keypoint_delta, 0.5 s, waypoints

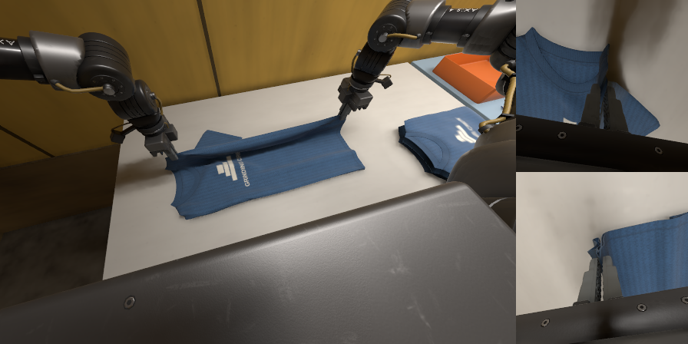R 318 458 509, 1 100 3, 26 3 -97, 5. L -275 458 328, 0 100 0, -26 0 97, 7. Base. Head -15 60. Camera 1351, 0 87 50, 100 0 0

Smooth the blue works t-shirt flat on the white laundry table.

R512451454503499507505499499 L512450456501500495499500504
